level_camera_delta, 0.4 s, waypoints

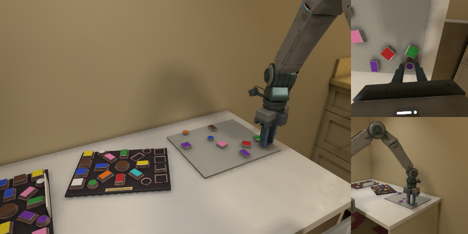R 299 440 699, -1 100 -1, 81 2 58, 29. Base. Camera 469, 0 45 89, 100 1 0

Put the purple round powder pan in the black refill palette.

R500505500500500500500 B500500500
